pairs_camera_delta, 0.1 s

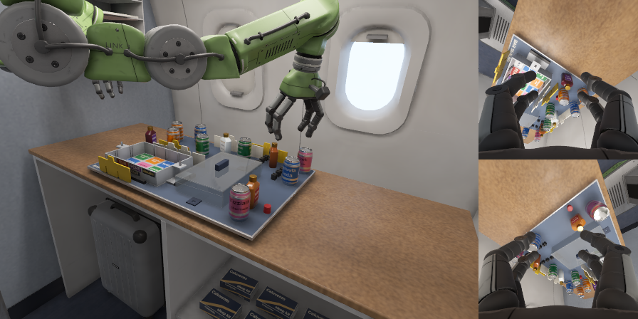R 127 -72 687, -12 84 52, -92 10 -37, 69, tips 18 -43 146, 18 43 147, -18 43 147, -18 -43 147. L -472 -248 1025, 12 91 39, -4 -39 92, 69, tips 18 43 147, 18 -42 147, -18 -42 147, -18 43 147. Base. Camera 435, 5 -92 -38

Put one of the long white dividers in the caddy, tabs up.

R: position x=-1 y=+14 z=+6 grip=+1 index index_x=+0 index_y=+0 index_z=+0 middle middle_x=+0 middle_y=+0 middle_z=+0 ring ring_x=+0 ring_y=+0 ring_z=+0 | L: position x=-1 y=+15 z=+6 grip=+1 thumb thumb_x=+0 thumb_y=+0 thumb_z=+0 index index_x=+0 index_y=+0 index_z=+0 middle middle_x=+0 middle_y=+0 middle_z=+0 ring ring_x=+0 ring_y=+0 ring_z=+0 | base forward=+0 left=+0 turn_left=+0.0
